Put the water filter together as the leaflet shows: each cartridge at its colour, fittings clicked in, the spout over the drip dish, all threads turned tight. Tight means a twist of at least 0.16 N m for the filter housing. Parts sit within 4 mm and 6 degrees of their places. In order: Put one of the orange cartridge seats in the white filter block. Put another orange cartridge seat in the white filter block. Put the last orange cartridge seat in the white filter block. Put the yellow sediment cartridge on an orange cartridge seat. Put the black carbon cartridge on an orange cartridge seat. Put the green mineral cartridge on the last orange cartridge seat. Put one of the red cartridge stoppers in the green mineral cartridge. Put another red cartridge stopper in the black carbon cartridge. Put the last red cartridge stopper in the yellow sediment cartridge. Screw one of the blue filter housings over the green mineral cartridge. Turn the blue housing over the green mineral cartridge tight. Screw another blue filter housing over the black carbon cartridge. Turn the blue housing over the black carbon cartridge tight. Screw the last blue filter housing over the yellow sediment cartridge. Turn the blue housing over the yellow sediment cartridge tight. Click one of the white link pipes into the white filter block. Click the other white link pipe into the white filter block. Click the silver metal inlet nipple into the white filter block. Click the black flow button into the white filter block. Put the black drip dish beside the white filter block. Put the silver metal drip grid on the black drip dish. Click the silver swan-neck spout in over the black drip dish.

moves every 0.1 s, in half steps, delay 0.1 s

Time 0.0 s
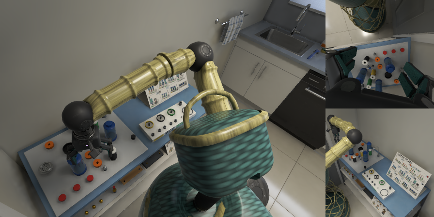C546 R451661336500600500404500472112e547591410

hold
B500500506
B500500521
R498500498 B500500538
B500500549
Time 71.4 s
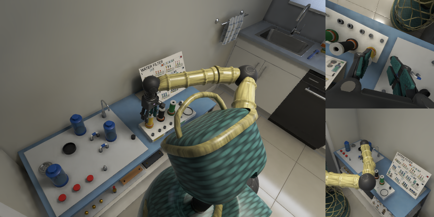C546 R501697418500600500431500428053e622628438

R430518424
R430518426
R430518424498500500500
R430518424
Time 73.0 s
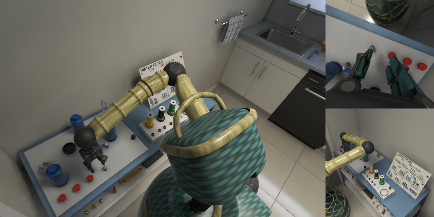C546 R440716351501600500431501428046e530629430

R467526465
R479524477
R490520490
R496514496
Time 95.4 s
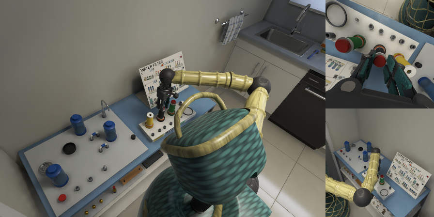C546 R524704448500600500431500428041e643639432

R500500498
R500492498
R498476498
R488464488
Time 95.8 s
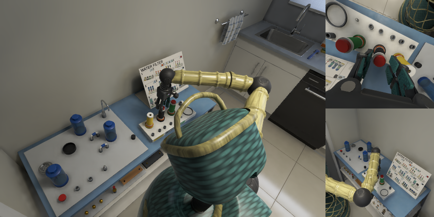C546 R524703448500600500431500428046e644639432

R473460469e480484507
R455464451e462484515
R438474434
R428488422
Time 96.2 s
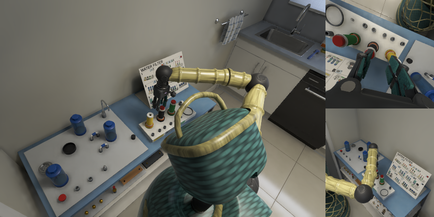C546 R517695440500600500431500428046e639635433

R426496418
R426504418
R426508420e413488522
R428510420e411494520
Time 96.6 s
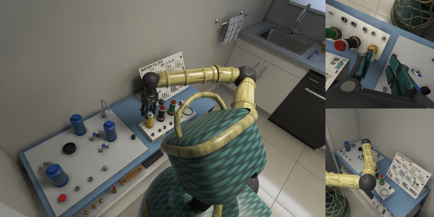C546 R500694422500600500431500428046e622630438

R428510418e408494518
R426510418
R424512418
R426512420
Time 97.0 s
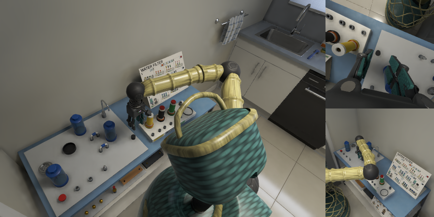C546 R484697403500600500431500428046e600627442

R428510420e398494501
R428510420e392498495
R426510422e390496489
R426512420e392498485
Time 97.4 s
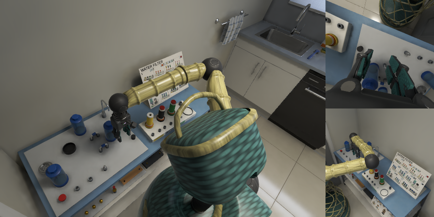C546 R468699385501600500431501428046e576625442

R426512420e394498481
R428512420e393500475
R428510420e397500471
R428510420e397502465
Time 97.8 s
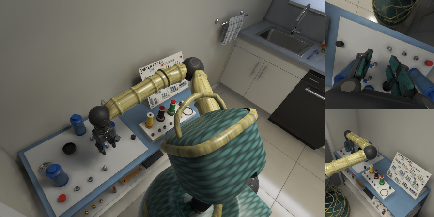C546 R452702367501600500431500428046e552624437

R426510420e399504461
R426512420e399506455
R426512420e403506451
R428512420e405508447
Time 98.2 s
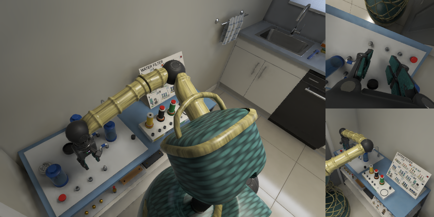C546 R435704349501600500431500428046e528625428

R428516422e409514446
R428524424
R430532424
R436538430
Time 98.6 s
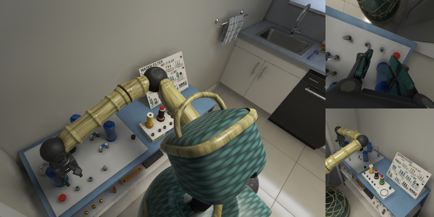C546 R420709332501600500431500428046e508628416

R448544443
R463544461
R479542479
R488534490
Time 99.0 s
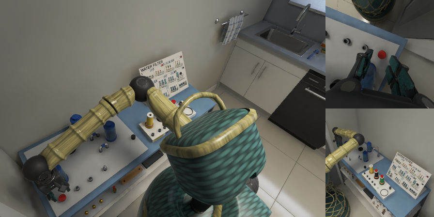C546 R409719320501600500431500428046e493633404

R494524496
R498514500
R500506502
R500502500
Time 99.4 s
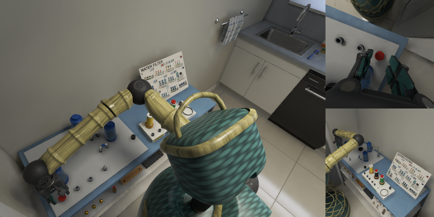C546 R408723319500600500431500428046e491637403

hold
hold
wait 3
R502500500
R502500502
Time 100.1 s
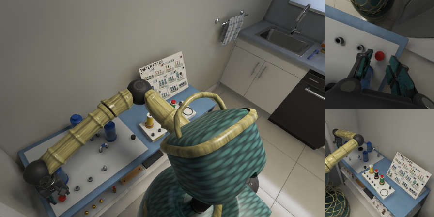C546 R408723319500600500431500428046e491637403

hold
hold
hold
R500512500
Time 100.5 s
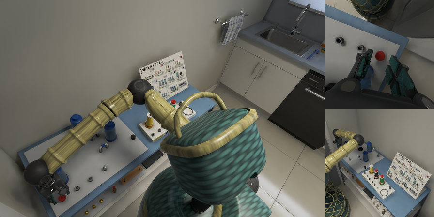C546 R409723320500600500431500428046e491637403

R500524500
R500528500
R500526500
R500524500
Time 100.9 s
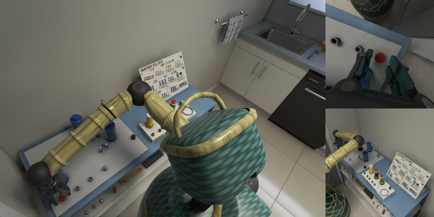C546 R409728320500600500431500428046e491639403

R500520500
R500516500
R500512500
R500508500
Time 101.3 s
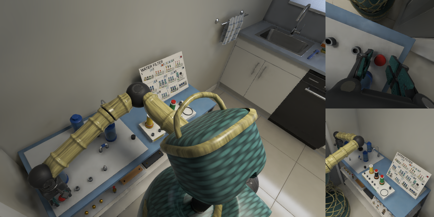C546 R408733320500600500431500428046e490641403

R500506500
hold
hold
R500500500500500500469
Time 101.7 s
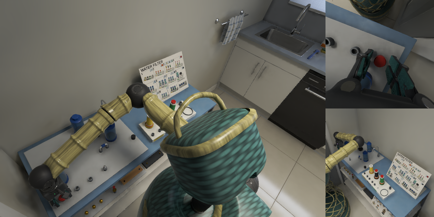C546 R408734320500600500431500428046e490642403

hold
hold
hold
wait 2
R500484500
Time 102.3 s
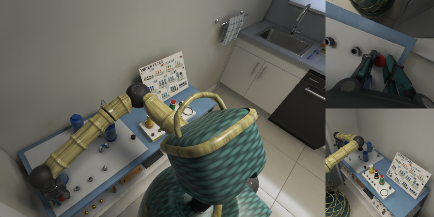C546 R408734320500600500431500428029e490642403

R502468500
R506452506
R514438514
R527430531
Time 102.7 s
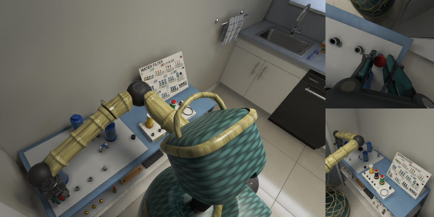C546 R409728320500600500431500428029e491639404

R543432549
R554442563
R560452570
R564464572
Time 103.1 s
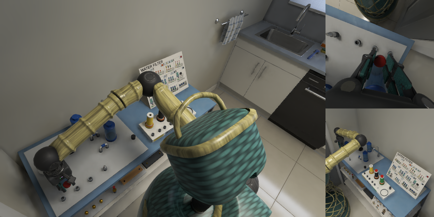C546 R417713330499600500431499428029e503630413

R566474576
R566480578
R566484578
R568486578
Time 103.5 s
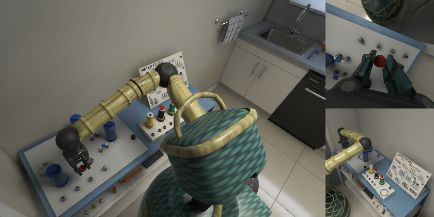C546 R432706347499600500431499428029e522626425

R568486578
R568486578e595500539
R568486578e597502535
R568488580e601500531
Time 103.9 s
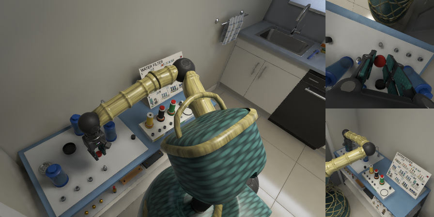C546 R446703364499600499431499428029e543625435

R568486578e601498525
R568486578e601500521
R568488578e602502517
R568488578e600502511
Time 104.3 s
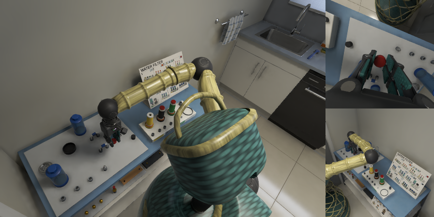C546 R461700382499600499431499428029e566625441

R566486576e598504507
R566484576e598506503
R566486578e596506499
R566488578e592506494
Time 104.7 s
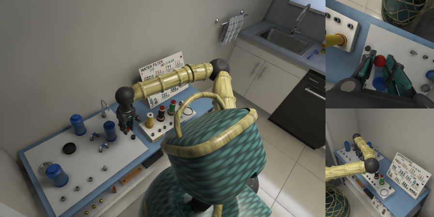C546 R475697397499600499431499428029e589626442

R566488578e590510492
R566490578e590514490
R566492576
R558496568
